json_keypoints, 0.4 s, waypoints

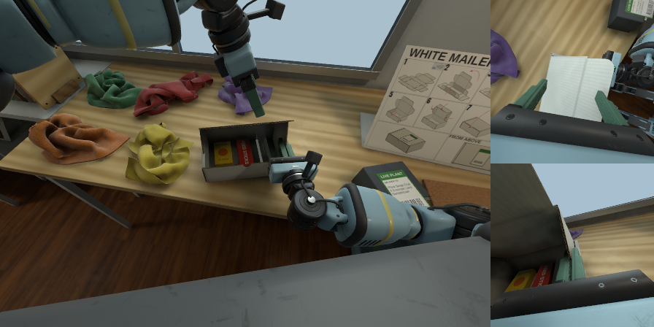R 538 -166 876, 100 -3 -8, -4 -100 -3, 2. L 560 -84 1020, 1 -35 -94, -100 0 -1, 92. Base. Camera 192 -10 1283, 58 -8 -81, -14 -99 0
{"right": {"points": [418.3, -161.8, 885.3, 538.2, -154.7, 876.2, 537.5, -176.8, 875.4]}, "left": {"points": [559.8, -42.1, 1132.1, 504.4, -83.6, 1019.2, 616.4, -83.6, 1019.8]}, "base": [0.0, 0.0, 0.000]}

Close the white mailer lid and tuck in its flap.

{"right": {"points": [418.7, -162.4, 885.2, 538.5, -156.3, 875.3, 537.8, -176.3, 874.5]}, "left": {"points": [536.5, -41.3, 1108.9, 481.2, -83.0, 996.0, 593.2, -82.9, 996.6]}}
